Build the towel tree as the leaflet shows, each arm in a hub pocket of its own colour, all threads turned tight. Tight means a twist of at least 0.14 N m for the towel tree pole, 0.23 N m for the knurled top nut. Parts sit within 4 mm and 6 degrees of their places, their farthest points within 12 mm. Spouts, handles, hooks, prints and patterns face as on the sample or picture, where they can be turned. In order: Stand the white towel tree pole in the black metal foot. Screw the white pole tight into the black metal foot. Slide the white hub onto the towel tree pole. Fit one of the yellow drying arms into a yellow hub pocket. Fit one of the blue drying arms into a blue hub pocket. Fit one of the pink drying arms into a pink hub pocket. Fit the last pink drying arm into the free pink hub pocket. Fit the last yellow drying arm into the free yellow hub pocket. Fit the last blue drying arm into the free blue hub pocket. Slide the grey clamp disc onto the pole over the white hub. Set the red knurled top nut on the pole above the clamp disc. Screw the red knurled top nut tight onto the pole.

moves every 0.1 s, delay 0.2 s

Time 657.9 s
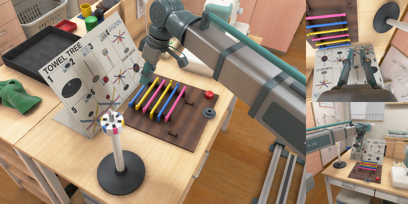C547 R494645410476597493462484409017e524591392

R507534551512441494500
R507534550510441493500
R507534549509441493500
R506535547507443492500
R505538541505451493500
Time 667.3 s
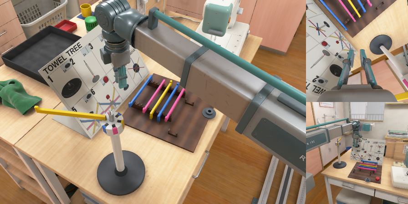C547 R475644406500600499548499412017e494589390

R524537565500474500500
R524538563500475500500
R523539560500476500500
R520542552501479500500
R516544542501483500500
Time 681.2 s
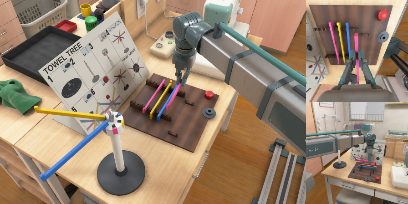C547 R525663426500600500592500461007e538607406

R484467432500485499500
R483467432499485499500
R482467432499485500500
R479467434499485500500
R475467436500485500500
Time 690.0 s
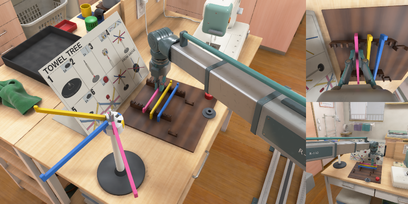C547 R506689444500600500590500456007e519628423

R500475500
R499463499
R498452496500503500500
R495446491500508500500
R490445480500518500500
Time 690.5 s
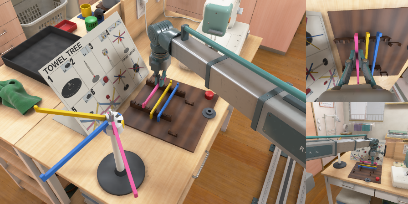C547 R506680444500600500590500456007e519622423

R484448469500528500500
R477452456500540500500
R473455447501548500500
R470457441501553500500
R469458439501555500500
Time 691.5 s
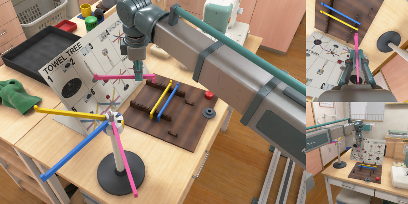C547 R487639407501600502494502400007e505587391

R469459440501556501500
R470462442501554501500
R472467447501550501500
R477477457500540501500
R483487468500530501500
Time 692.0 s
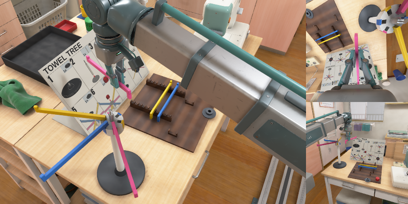C547 R474622381501600503424503435007e494572368

R490497481500518500500
R495503490500510500500
R498505497
hold
hold
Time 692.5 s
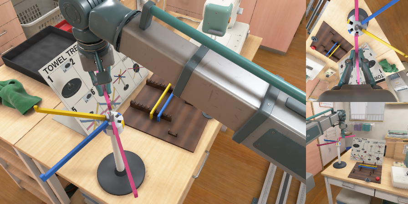C547 R468618370502600503406503466007e488567356

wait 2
R500501500
R500502500
R500505500
R500509500
R500514500
R500517500
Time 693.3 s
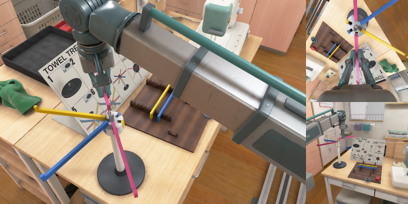C547 R468619370502600503406503466007e488568356

R500518500
R500515500
R500511500
hold
hold
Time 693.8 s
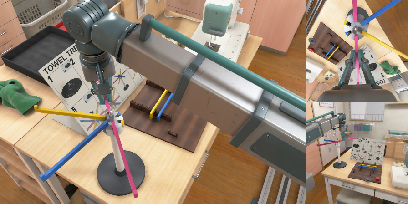C547 R468626370502600503406503466007e488574356

hold
R500501500500500500513
R500500500
hold
hold
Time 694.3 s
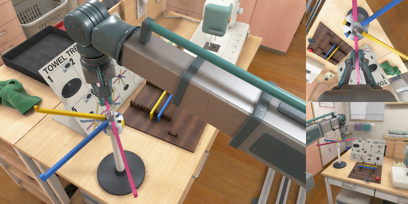C547 R468627370502600503406503466007e488575356

hold
hold
R500495500
R501490500
R502483503500501500500
R505480507500503500500
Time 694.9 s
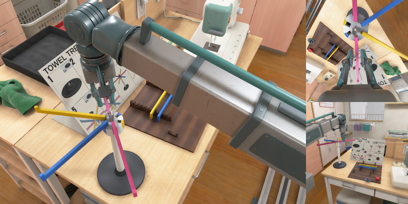C547 R468627370502600503406503466020e488575356

R511486516500506500500
R517498524500510501497
R524517535500515501500
R529533542500519501500
R533544546499521501500
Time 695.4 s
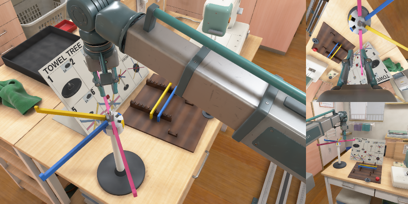C547 R471621375502600502404502472020e491570360

R533549547499521501500
R533551547500521501500
R533552546500521500500
R533552546500522500500
R532553545500522500500
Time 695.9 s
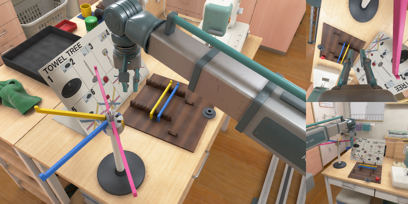C547 R484639394500600501400500501017e502585377

R531553544500521501500
R530553542500520501500
R526553536500517500500
R520553528500513500500
R512552517500508500500
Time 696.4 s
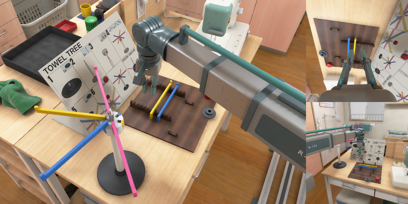C547 R497661413500600500405500532017e514604394

R507548509500505500500
R503540504
R501532501
R500522500
R500514500
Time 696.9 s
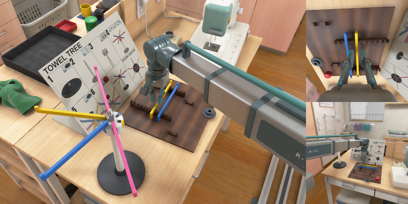C547 R503683421500600499410500544017e518622401

hold
hold
hold
hold
R500500500500500500483
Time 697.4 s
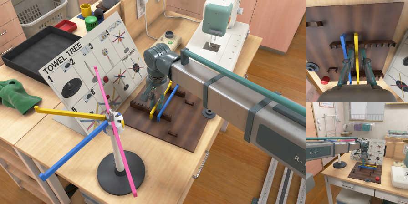C547 R503689421500600500410500544017e518628401

hold
hold
hold
hold
hold
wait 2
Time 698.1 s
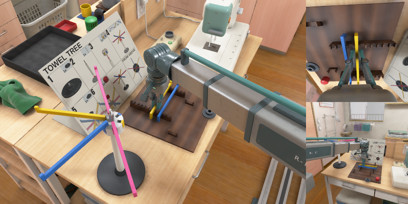C547 R503689421500600500410500544007e518628401

R500494500
R500487500
R500474500
R500463499
R499451496500502500500
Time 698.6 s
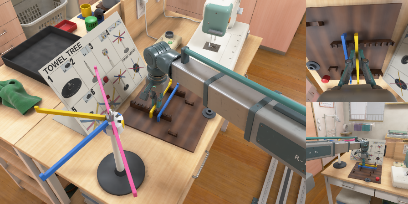C547 R503686421500600500410500544007e518626401

R498444490500506500500
R496442478500512500500
R493443465500519499500
R490446452500526499500
R489448444501531499500
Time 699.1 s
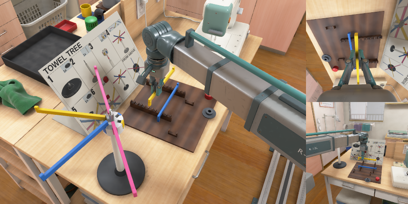C547 R502665416500600500414500551007e518609398

R488449439501534500500
R488450437500535500500
R488450436500536500500
R488450436500536499500
R487451436500535499500
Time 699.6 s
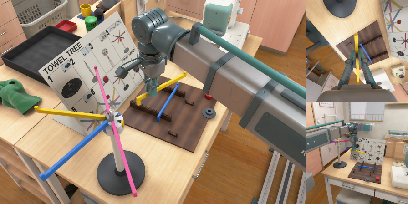C547 R498642392501600501446500584007e515590377

R487453435500535499500
R487458437500534500500
R488464440500532500500
R490475450500526500500
R493486462500519500500
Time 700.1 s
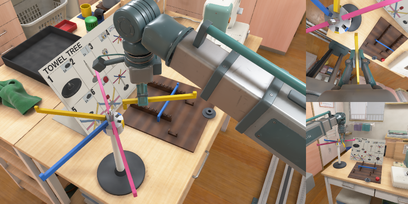C547 R492622365502600501495499600007e512573353

R496497478500511500500
R498503489500506500500
hold
hold
R500501500
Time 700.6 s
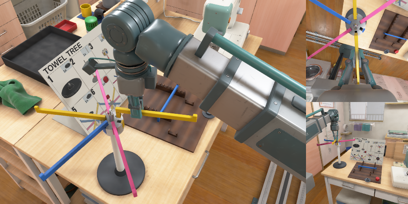C547 R490618352502600501517498599007e510568340

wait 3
R500501500
R500503500
R499506500
R499510500
R499514500
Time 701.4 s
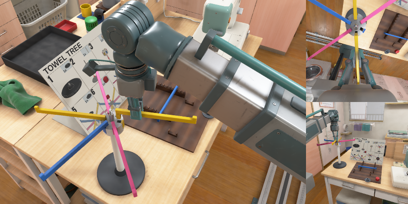C547 R490619352502600501517498598007e510569340

R500517500
R500518500
R500515500
R500511500
R500506500
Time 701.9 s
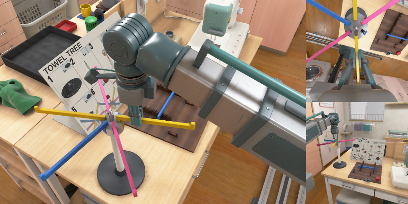C547 R490625352502600501517498598007e510574340

hold
hold
hold
hold
R500500500500500499513
hold
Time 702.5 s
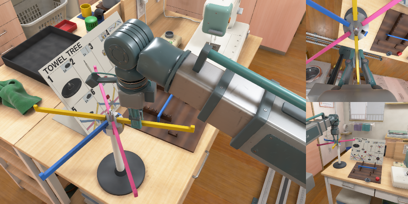C547 R490628352502600501517498598007e510576340

hold
hold
hold
hold
hold
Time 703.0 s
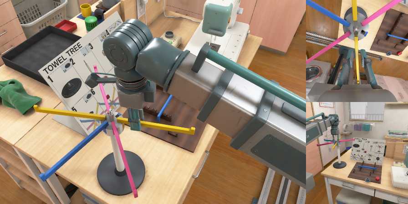C547 R490628352503600501517498598020e510576340

hold
R500495500
R500490501
R501483504500498500500
R503481509500495500500
R506488519499489500500
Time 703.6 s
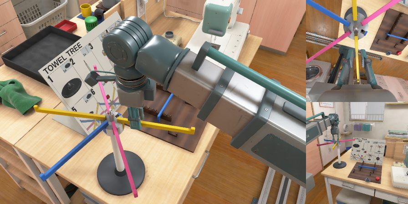C547 R490626352503600501517498598020e509575340

R510502530499483500497
R513521543499476500500
R516536552499471501500
R518545557499467501500
R519548559499466501500
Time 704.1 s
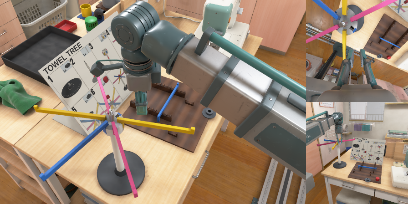C547 R493626364502600501495499600017e512573348

R519549559500466500500
R519549559500466500500
R518549559500465500500
R518549559500465501500
R518550559500466501500
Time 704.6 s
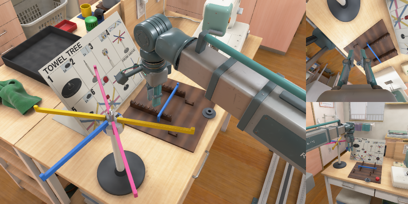C547 R501646389501600500449501586017e518590369

R518550556500467501500
R516551549500472501500
R512551539501477500500
R508551525501485500500
R504549514501491500500
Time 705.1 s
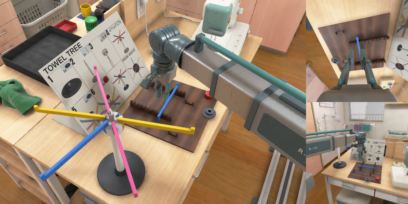C547 R508668412500600499415500553017e523608391

R502542506
R501534502
R500523500
R500515500
hold
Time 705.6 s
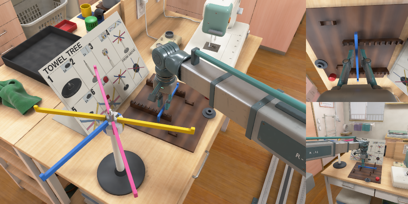C547 R510686417500600500410500544017e525624398

hold
hold
hold
R500500499
R500500499500500500483
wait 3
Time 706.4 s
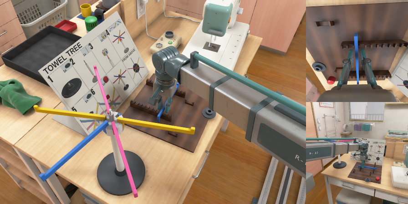C547 R510689417500600500410500544017e525628397

hold
hold
hold
hold
R500495500
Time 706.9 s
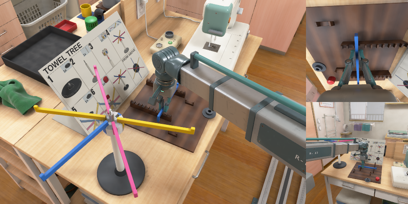C547 R510689417500600500410500544007e525628397

R500489500
R500478500
R500467499
R499456498
R498448494500501500500
R493445487500502500500
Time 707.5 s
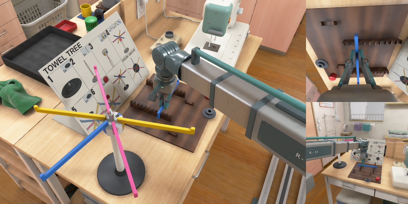C547 R510683417500600500410500544007e525622397

R489444478500504499500
R483446467500505499500
R479447459500506499500
R475448453500506500500
R474448451500507500500
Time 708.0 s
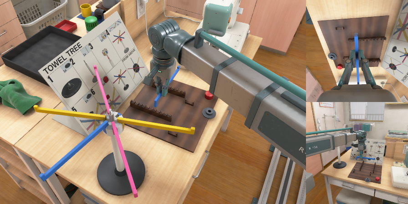C547 R507660411500600500412500547007e522603391

R474449451500507500500
R474449451501507499500
R474449451501507499500
R474450451500507500500
R476454453500507500500
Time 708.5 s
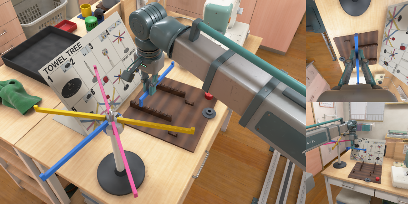C547 R496638390501600501417500555007e513584373

R478461457500506500500
R482473466500505500500
R487485476500504500500
R492496486
R496502494
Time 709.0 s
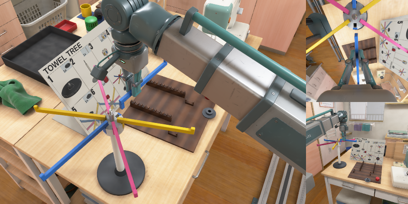C547 R486619371502600502422500563007e505569356

hold
R500502500
hold
hold
R500501500
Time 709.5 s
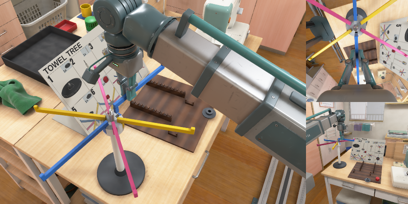C547 R484619368502600502424500565007e503568353

hold
R500503500
R500505500
R500510500
R500514500500500499500
R500517500
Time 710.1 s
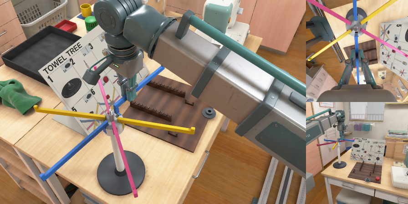C547 R484620368502600502424500565007e503569353

R500518500
R500515500
R500511500
R500506500
hold
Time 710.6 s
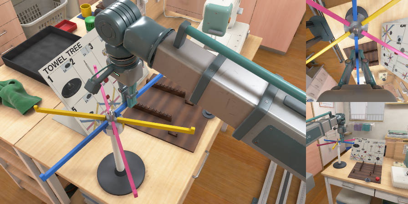C547 R484626368503600502424501565007e503575353

hold
R500500500500499500513
hold
hold
hold
hold
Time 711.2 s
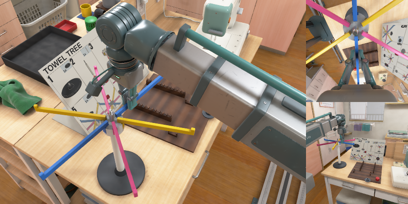C547 R484628368502600502423501564008e503576353

hold
hold
hold
hold
R500495500
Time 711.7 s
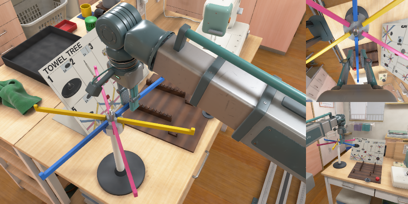C547 R484628368502600502423501564020e503576353

R501489500500501500500
R503480504500502501500
R508474509501504502524
R517473520502508504500
R527476532503513507500
R539485545504519510500
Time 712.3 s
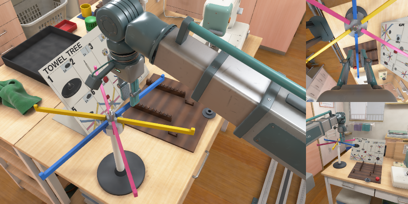C547 R485622369501600502424500565020e504571354

R546493553504522512500
R550500557503524513500
R551504557503525513500
R550513551502525514500
R549525543502525514500
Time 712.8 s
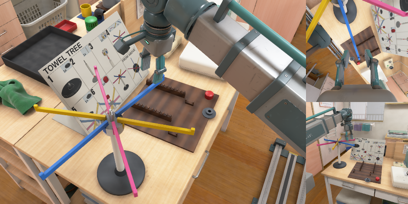C547 R501616387489599508445487582044e524567366

R547540532500524515500
R545552523500524515500
R544560517499524516500
R544563514498523516500
R544564513497523517500
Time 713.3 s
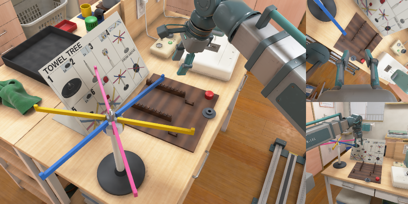C547 R521628405472595516481479596044e550579375

R544564513496522517500
R544564513496522517500
R543564513495521517500
R541564513494520516500
R538563513494518515500
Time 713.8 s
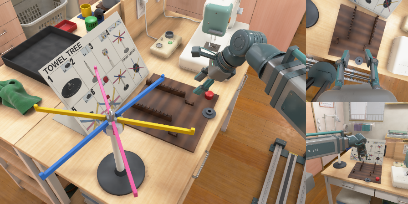C547 R539655411456586523519484597044e574605374

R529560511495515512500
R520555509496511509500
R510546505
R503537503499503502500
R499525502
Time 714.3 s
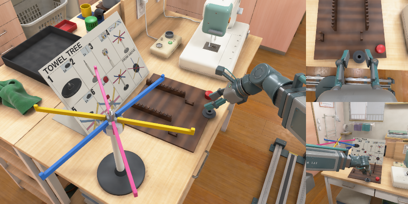C547 R554681416444578529545498589044e590630376

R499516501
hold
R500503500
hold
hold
